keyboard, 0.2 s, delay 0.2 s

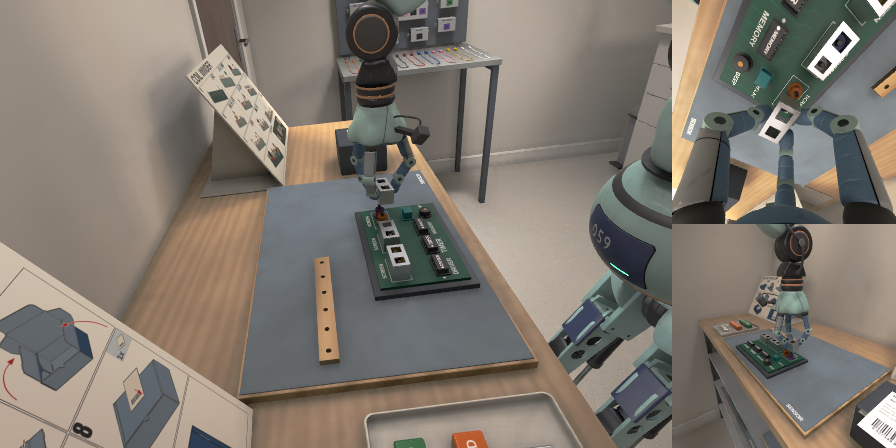R 45 332 648, 0 100 0, -98 0 -18, 26, tips 0 -24 146, 15 12 144, -14 12 144. Base. Camera 417, -5 52 85, 100 9 0

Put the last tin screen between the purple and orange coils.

> a1 f1 s1 x15
